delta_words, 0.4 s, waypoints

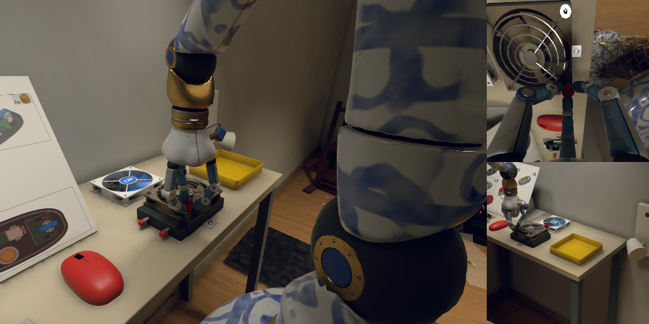R -76 266 416, 0 100 1, 50 0 -87, 18, tips 0 -17 147, 16 8 146, -14 8 146. Base. Camera 342, 4 38 92, 99 -11 0

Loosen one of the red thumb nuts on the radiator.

R right 0 cw 12 open 7t500497500i503502500m497502500 B500500500
